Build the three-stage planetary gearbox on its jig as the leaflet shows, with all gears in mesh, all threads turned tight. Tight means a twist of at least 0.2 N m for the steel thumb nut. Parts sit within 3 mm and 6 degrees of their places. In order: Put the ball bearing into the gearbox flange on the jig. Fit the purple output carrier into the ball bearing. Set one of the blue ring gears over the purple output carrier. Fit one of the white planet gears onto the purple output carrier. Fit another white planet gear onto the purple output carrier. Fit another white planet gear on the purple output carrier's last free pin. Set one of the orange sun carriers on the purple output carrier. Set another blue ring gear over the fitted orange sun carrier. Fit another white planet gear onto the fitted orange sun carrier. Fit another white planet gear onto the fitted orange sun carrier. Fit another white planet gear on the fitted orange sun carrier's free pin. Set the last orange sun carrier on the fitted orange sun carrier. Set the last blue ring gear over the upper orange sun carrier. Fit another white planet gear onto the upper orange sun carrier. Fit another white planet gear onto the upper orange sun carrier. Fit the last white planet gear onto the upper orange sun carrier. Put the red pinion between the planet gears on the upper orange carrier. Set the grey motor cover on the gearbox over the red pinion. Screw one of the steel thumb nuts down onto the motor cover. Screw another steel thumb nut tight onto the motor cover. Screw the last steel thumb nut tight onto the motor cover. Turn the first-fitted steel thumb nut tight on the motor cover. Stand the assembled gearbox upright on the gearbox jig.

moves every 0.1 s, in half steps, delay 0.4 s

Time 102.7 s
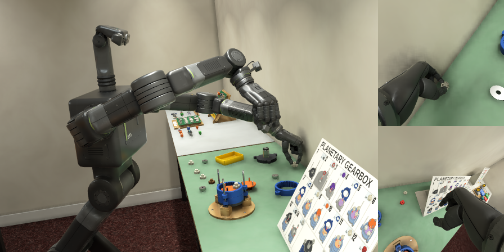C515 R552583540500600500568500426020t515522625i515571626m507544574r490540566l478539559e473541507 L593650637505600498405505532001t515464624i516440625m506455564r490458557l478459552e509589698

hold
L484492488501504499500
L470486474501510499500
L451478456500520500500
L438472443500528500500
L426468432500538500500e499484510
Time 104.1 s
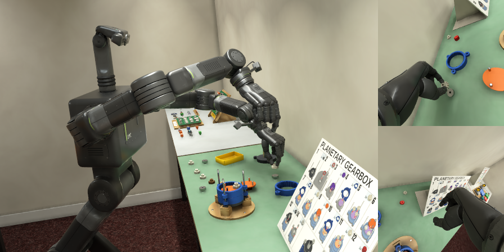C515 R552583540500600500568500426020t515522625i515571626m507544574r490540566l478539559e473541507 L567639613504600497434505575001t515464624i516440625m506455564r490458557l478459552e509586700

L424468432500558500500
L422468431500558500500
L422468428500558500500
L421468427500554500500
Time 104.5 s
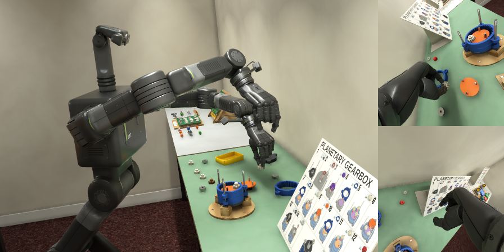C515 R552583540500600500568500426020t515522625i515571626m507544574r490540566l478539559e473541507 L552633599503600496468505595001t516464624i516440625m506455564r490457557l478459552e512584696

L419472425501550501500
L419478425500546500500e518494423
L424488429500540500500
L438508446500528500500t500494498
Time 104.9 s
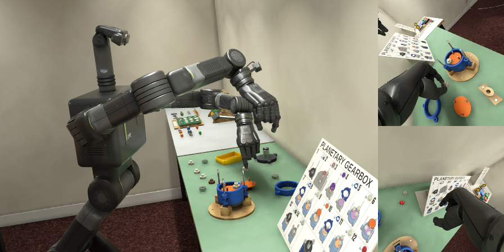C515 R552583540500600500568500426020t515522625i515571626m507544574r490540566l478539559e473541507 L538628587502600495504505600001t516464624i516440625m506455564r490457557l478459552e516583686

L458522465500518500500
L478524485
L493514496
L500506503
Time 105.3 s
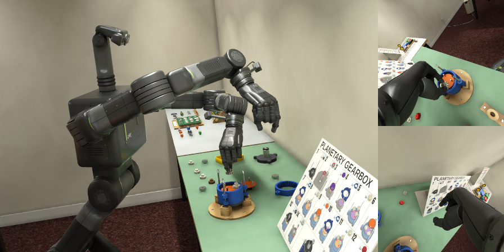C515 R551583540500600500568500426020t515522625i515571626m507544574r490540566l478539559e473541507 L521624571500600496538504592001t516464624i516440625m506455564r490457557l478459552e519583671

hold
L499498501
hold
hold
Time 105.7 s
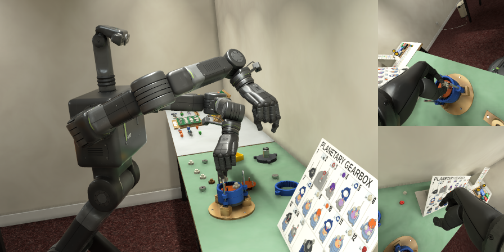C515 R551583540500600500568500426020t515522625i515571626m507544574r490540566l478539559e473541507 L517628567500600496543504590001t516464624i516440625m506455564r490457557l478459552e519585666

hold
hold
L499498504500502500500
hold
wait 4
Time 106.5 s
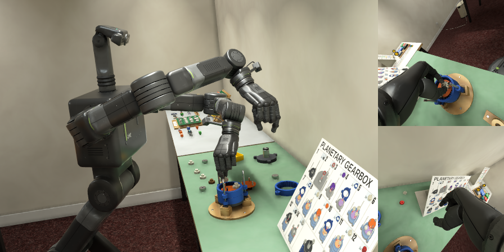C515 R551583540500600500568500426020t515522625i515571626m507544574r490540566l478539559e473541507 L517628568500600496544504590001t516464624i516440625m506455564r490457557l478459552e519586666

hold
L499500501499494499500
L499504501499488499500
L497508503
L497510503
L497510500t499494498
L499510499
L497512500
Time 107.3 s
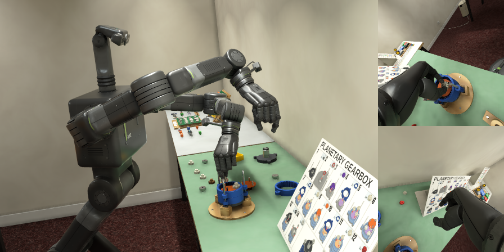C515 R551583540500600500568500426020t515522625i515571626m507544574r490540566l478539559e473541507 L517629568500600495540504591001t516464624i516440625m506455564r490457557l478459552e519586667

L499512501
L499512501
L499508501
L499504501
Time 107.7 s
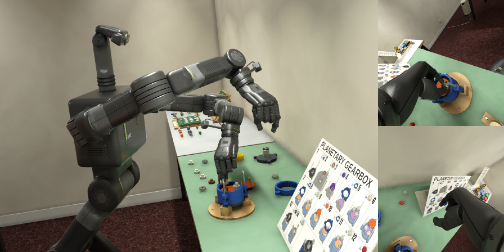C515 R551583540500600500568500426020t515522625i515571626m507544574r490540566l478539559e473541507 L517631568500600495539504592001t515464624i516440625m506455564r490457557l478459552e519587668

hold
L499500501
hold
hold
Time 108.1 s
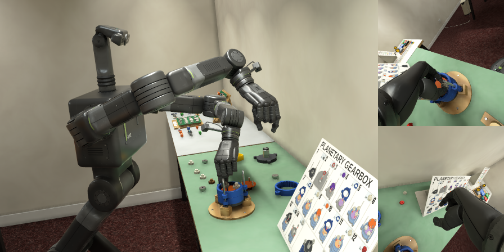C515 R551583540500600500568500426020t515522625i515571626m507544574r490540566l478539559e473541507 L517634568500600495539504592001t515464624i516440625m506455564r490457557l478459552e518589668

hold
hold
Lt500496499i500504499
L499496501t500499500i500501500
